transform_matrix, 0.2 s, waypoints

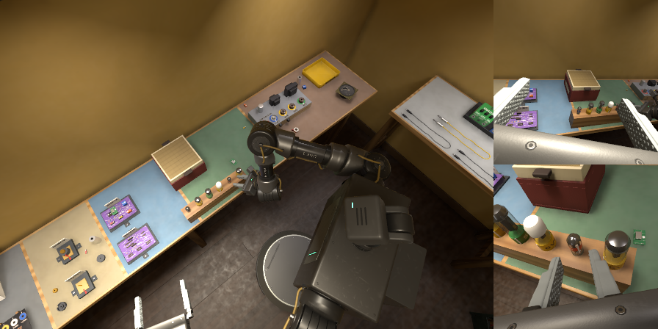R 520 -124 149, 79 7 -61, 8 -100 0, 33. L 468 378 512, 73 -64 -25, -67 -75 -3, 110. Base. Camera 280 246 1279, 20 -37 -91, -88 -47 1
right matrix: 0.612 0.081 0.786 0.520 0.049 -0.997 0.065 -0.124 0.789 -0.001 -0.614 0.149; gripper: 0.033
left matrix: 0.168 -0.666 0.727 0.468 -0.184 -0.745 -0.641 0.378 0.968 -0.027 -0.248 0.512; gripper: 0.110
base: 0.000 0.000 0.000

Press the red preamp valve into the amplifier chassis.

right matrix: 0.623 0.081 0.778 0.523 0.050 -0.997 0.064 -0.124 0.780 0.000 -0.625 0.147
left matrix: 0.168 -0.666 0.727 0.468 -0.184 -0.745 -0.641 0.378 0.968 -0.027 -0.248 0.511
